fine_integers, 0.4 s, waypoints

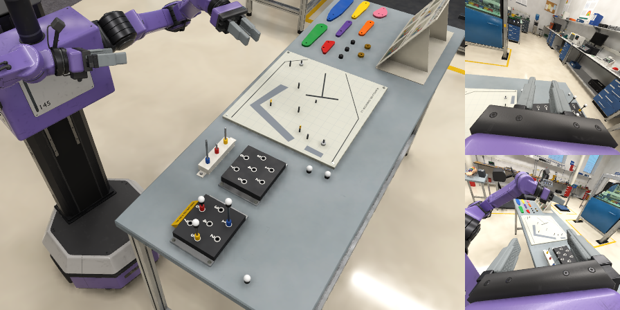R 302 107 1195, 22 94 -25, 91 -11 40, 94. L 471 436 1181, 98 -7 -21, -4 -99 12, 30. Base. Camera 1196 -322 1869, -48 46 -75, 69 72 0
30199,10693,119531,-13519,-16416,-14820,9400,47053,43649,118123,23527,649,18936,3045,0,0,0

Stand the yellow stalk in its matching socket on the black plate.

30192,10668,119535,-13517,-16415,-14820,9400,45853,38919,106095,27722,1990,13479,3045,0,0,0
